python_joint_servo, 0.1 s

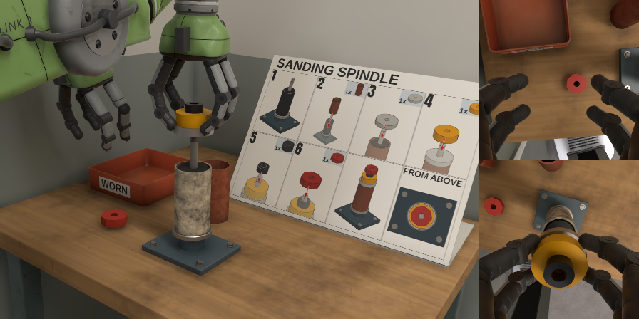R joints -7 9 76 29 118 150 -152, 570 -141 1071, 0 0 -100, 12 -99 0, 36, tips 19 -25 145, 18 27 146, -18 25 145, -18 -26 146. L joints -16 1 67 45 40 -119 131, 596 51 1015, 25 -7 -97, -26 -96 0, 62, tips 19 39 147, 18 -39 147, -18 -39 147, -18 39 146. Torso joints 791. Camera -69 -513 1268, 86 40 -32, 43 -90 5
right.servo_j([-0.116, 0.149, 1.335, 0.508, 2.059, 2.624, -2.660])
right.gripper.move(0.036)
right.move_thumb(0.019, -0.025, 0.145)
right.move_index(0.018, 0.027, 0.146)
right.move_middle(-0.018, 0.025, 0.145)
right.move_ring(-0.018, -0.026, 0.146)
left.servo_j([-0.279, 0.012, 1.166, 0.777, 0.704, -2.084, 2.290])
left.gripper.move(0.062)
left.move_thumb(0.019, 0.039, 0.147)
left.move_index(0.018, -0.039, 0.147)
left.move_middle(-0.018, -0.039, 0.147)
left.move_ring(-0.018, 0.039, 0.146)
torso.move(0.791)

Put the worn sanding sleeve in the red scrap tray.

right.servo_j([-0.077, 0.159, 1.446, 0.414, 1.997, 2.699, -2.718])
right.gripper.move(0.022)
right.move_thumb(0.018, -0.004, 0.137)
right.move_index(0.019, -0.009, 0.131)
right.move_middle(-0.017, -0.007, 0.132)
right.move_ring(-0.017, 0.008, 0.132)
left.servo_j([-0.324, 0.023, 1.203, 0.763, 0.723, -2.121, 2.311])
left.move_thumb(0.018, 0.039, 0.146)
left.move_index(0.018, -0.039, 0.146)
left.move_middle(-0.018, -0.039, 0.146)
